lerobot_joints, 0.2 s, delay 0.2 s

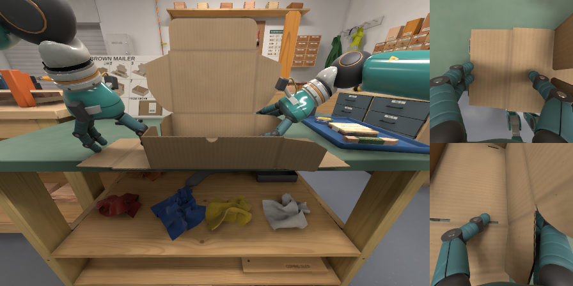R joints 62 52 -36 86 -80 62 -159, 570 -112 875, 15 74 -66, 97 2 25, 44, tips 0 -29 145, 12 34 147, -12 30 147. L joints 64 63 -45 121 -126 91 -25, 503 217 871, 40 4 -91, 1 -100 -4, 95, tips 0 57 146, 12 -55 147, -12 -56 146. Torso joints 439. Base. Head 0 24. Camera 196 -1 1012, 91 0 -41, 0 -100 0
{"right_j1.pos": 61.6, "right_j2.pos": 52.4, "right_j3.pos": -36.1, "right_j4.pos": 86.4, "right_j5.pos": -79.9, "right_j6.pos": 62.1, "right_j7.pos": -158.9, "right_grip.pos": 35, "right_thumb_x.pos": 0.0, "right_thumb_y.pos": -28.6, "right_thumb_z.pos": 145.0, "right_index_x.pos": 11.5, "right_index_y.pos": 34.2, "right_index_z.pos": 147.3, "right_middle_x.pos": -11.5, "right_middle_y.pos": 29.9, "right_middle_z.pos": 147.0, "left_j1.pos": 64.5, "left_j2.pos": 62.5, "left_j3.pos": -44.9, "left_j4.pos": 121.2, "left_j5.pos": -126.1, "left_j6.pos": 90.8, "left_j7.pos": -25.0, "left_grip.pos": 76, "left_thumb_x.pos": 0.0, "left_thumb_y.pos": 56.8, "left_thumb_z.pos": 145.6, "left_index_x.pos": 11.5, "left_index_y.pos": -55.1, "left_index_z.pos": 146.7, "left_middle_x.pos": -11.5, "left_middle_y.pos": -56.5, "left_middle_z.pos": 146.3, "t1.pos": 439.2, "forward.pos": 0.0, "left.pos": 0.0, "turn_left.pos": 0.0, "pan.pos": 0.0, "tilt.pos": 24.0}

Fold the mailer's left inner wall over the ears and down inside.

{"right_j1.pos": 58.7, "right_j2.pos": 53.3, "right_j3.pos": -36.8, "right_j4.pos": 90.0, "right_j5.pos": -84.3, "right_j6.pos": 56.5, "right_j7.pos": -153.3, "right_grip.pos": 39, "right_thumb_x.pos": 0.0, "right_thumb_y.pos": -35.6, "right_thumb_z.pos": 145.8, "right_index_x.pos": 11.5, "right_index_y.pos": 30.7, "right_index_z.pos": 146.7, "right_middle_x.pos": -11.5, "right_middle_y.pos": 32.3, "right_middle_z.pos": 146.8, "left_j1.pos": 63.2, "left_j2.pos": 62.3, "left_j3.pos": -45.2, "left_j4.pos": 120.3, "left_j5.pos": -126.4, "left_j6.pos": 89.4, "left_j7.pos": -24.5, "left_grip.pos": 73, "left_thumb_x.pos": 0.0, "left_thumb_y.pos": 56.4, "left_thumb_z.pos": 145.4, "left_index_x.pos": 11.5, "left_index_y.pos": -55.4, "left_index_z.pos": 146.6, "left_middle_x.pos": -11.5, "left_middle_y.pos": -51.4, "left_middle_z.pos": 148.1, "t1.pos": 438.4, "forward.pos": 0.2, "left.pos": 0.0, "turn_left.pos": 0.0, "pan.pos": 0.0, "tilt.pos": 23.9}
